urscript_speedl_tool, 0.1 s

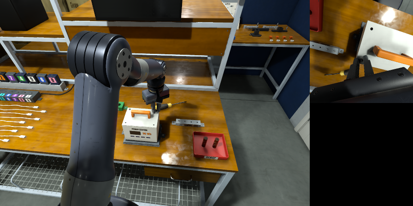R -9 563 555, -1 100 0, -90 -1 -44, 15. Base. Camera 710, -2 68 73, 100 3 0

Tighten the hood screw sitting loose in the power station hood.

speedl(in_tool([0.005, -0.001, 0.003, -0.02, -0.02, -2.26]), a=5)
rq_move(221)
set_base([0.000, 0.000, 0.00])
